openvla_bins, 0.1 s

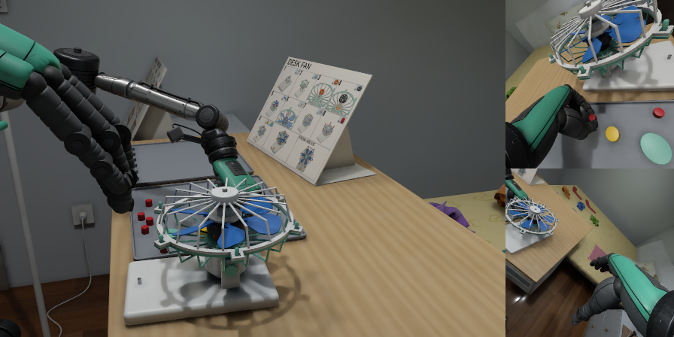R -150 19 299, 1 94 34, 92 -14 37, 96, tips 15 -12 123, 21 106 124, 4 106 125, -13 107 122, -28 104 102. L -49 119 894, -15 97 20, -69 -25 68, 4, tips 15 -33 124, 16 -58 126, 6 -44 66, -10 -42 59, -21 -41 54. Base. Camera 442, -1 -94 -34

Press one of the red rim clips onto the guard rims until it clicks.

128 128 128 128 128 128 255 128 128 128 128 128 128 128 128 128 128 128 128 128 128 128 134 120 125 128 126 128 0 128 128 128 128 128 128 128 128 128 128 128 128 128 128 128 128 128 128
